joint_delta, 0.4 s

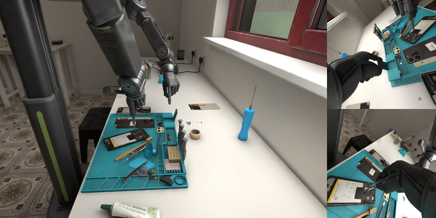R joints 39 69 -107 102 -46 11 73, 247 -257 853, 0 3 -100, 19 98 3, 2, tips 12 32 104, 20 46 106, 5 46 106, -8 34 52, -18 34 47. L joints 59 -2 -120 53 114 -18 -45, 421 -119 842, -6 0 -100, -13 99 1, 0, tips 28 -65 79, 24 -89 104, 5 -33 54, -8 -32 49, -18 -31 46. Torso joints 924. Base. Camera 190 -866 1180, 24 86 -45, 96 -26 2

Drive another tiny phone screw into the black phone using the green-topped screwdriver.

R659372406413266860370498t501505499i499497499m500498499r500500500l500500500 L500500500501500501501500t500500500i500497498m500500500r500500500l500500500 B500500500
